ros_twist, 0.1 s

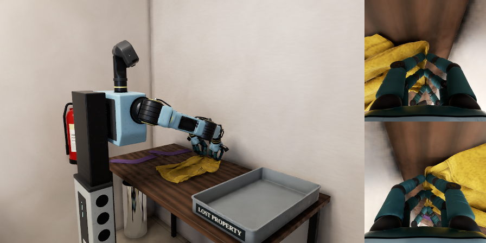R 650 -85 47, 35 26 -90, -93 -1 -36, 0, tips 18 -7 132, 19 8 132, -19 5 131, -19 -5 131. L 648 36 46, 34 -26 -90, 94 0 35, 0, tips 18 9 131, 19 -7 132, -19 -8 131, -19 3 131. Base. Camera -483 -1104 562, 63 75 -18, 77 -64 0

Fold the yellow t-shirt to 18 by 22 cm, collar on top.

right_twist: {linear: {x: 0.001, y: 0.001, z: -0.007}, angular: {x: 0.00, y: 0.00, z: 0.00}}
right_gripper: {position: 0.000}
right_thumb: {thumb_x: 0.000, thumb_y: 0.000, thumb_z: 0.000}
right_index: {index_x: 0.000, index_y: 0.000, index_z: 0.000}
right_middle: {middle_x: 0.000, middle_y: 0.000, middle_z: 0.000}
right_ring: {ring_x: 0.000, ring_y: 0.000, ring_z: 0.000}
left_twist: {linear: {x: 0.003, y: 0.007, z: 0.001}, angular: {x: -0.04, y: -0.08, z: -0.05}}
left_gripper: {position: 0.000}
left_thumb: {thumb_x: 0.000, thumb_y: 0.000, thumb_z: 0.000}
left_index: {index_x: 0.000, index_y: 0.000, index_z: 0.000}
left_middle: {middle_x: 0.000, middle_y: 0.000, middle_z: 0.000}
left_ring: {ring_x: 0.000, ring_y: 0.000, ring_z: 0.000}
cmd_vel: {linear: {x: 0.000, y: 0.000}, angular: {z: 0.00}}
